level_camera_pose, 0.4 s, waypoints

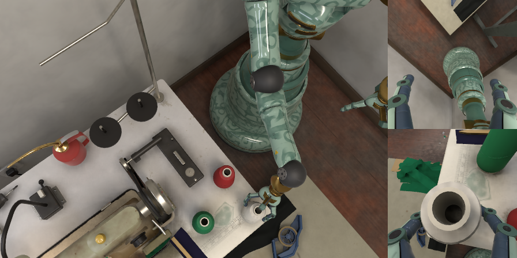R 171 935 43, -39 79 -47, -77 0 64, 51, tips 0 -31 97, 0 30 97. L 425 785 278, 0 100 0, -99 0 12, 83, tips 0 50 96, 0 -49 97. Camera 1004, 0 96 28, 100 0 0
R543734261461579453423500564051t500500500i500500500 L606696319500600500401500512083t500500500i500500500

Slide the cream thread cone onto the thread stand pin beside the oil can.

R543734261461579453423500564029t500531490i500457480
